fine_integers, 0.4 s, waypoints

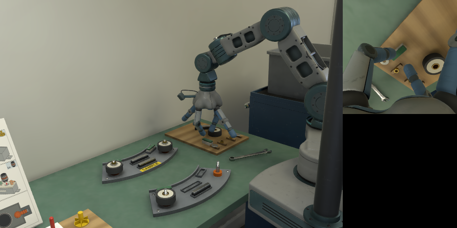R 546 20 68, 0 0 -100, 17 -98 0, 28, tips 0 -23 158, 124 0 139, 0 24 157, -124 0 138. Camera -448 787 582, 80 -49 -34, -53 -85 -4
54604,2020,6776,-31264,-2747,5,2808,0,-2308,15769,12358,0,13857,0,2400,15724,-12409,0,13807

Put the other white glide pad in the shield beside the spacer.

55115,2513,3461,-31261,-2748,-32,2444,0,-2171,15767,12380,0,13829,0,2157,15695,-12384,0,13829
